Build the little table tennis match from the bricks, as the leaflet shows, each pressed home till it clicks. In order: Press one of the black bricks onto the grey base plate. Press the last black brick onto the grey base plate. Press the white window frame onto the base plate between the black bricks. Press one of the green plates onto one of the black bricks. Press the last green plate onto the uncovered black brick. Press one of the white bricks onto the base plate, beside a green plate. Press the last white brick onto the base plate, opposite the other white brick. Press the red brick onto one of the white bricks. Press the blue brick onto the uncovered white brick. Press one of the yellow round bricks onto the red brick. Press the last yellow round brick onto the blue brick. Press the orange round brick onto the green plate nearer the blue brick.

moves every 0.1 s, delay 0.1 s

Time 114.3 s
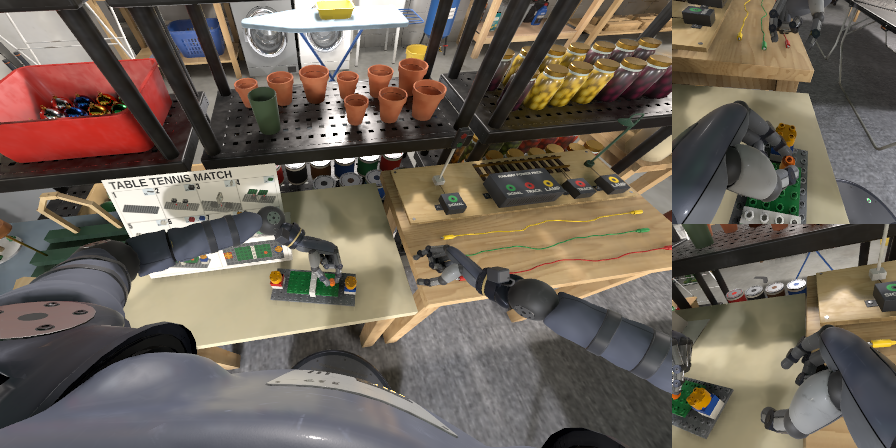C556 R552644311426567503505500600032t516514624i515579625m507544574r490540566l479539560e634581229 L496658309525570433406500465002t515465624i516441625m507455563r490458556l478458551e398602293

L500505500500501500500
L500501500
hold
hold
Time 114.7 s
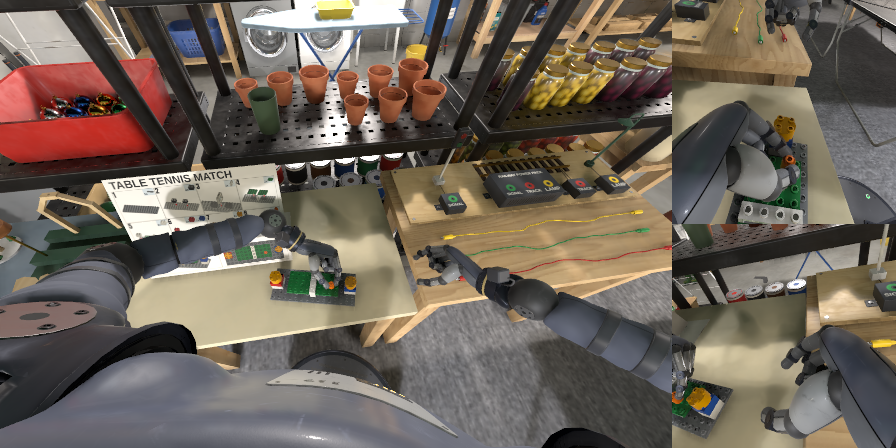C556 R552644311426567503505500600032t516514624i515579625m507544574r490540566l479539560e634581229 L496661308524570433406500467002t516465624i516441625m507455563r490457556l478458551e399604292

L498502502499500500500
L497503503499500499500
L498503502
hold
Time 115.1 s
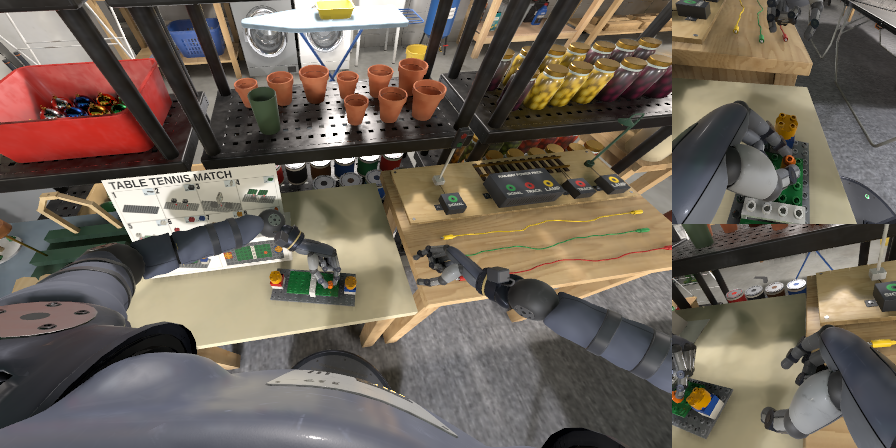C556 R552644311426567503505500600032t516514624i515579625m507544574r490540566l479539560e634581229 L495661309524569432406501467002t516465624i516441625m507455563r490457556l478458551e399604292

L500503500
L500504500
L500503500
L500501501
